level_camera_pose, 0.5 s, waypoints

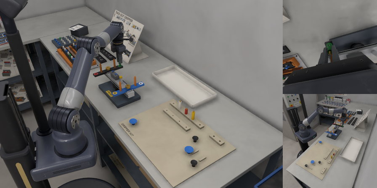R -164 822 1488, 0 100 1, 54 1 -84, 14. Camera 972, -2 59 81, 100 3 0
R459705622500600501554501416014

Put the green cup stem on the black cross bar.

R459708623500600501554501416000
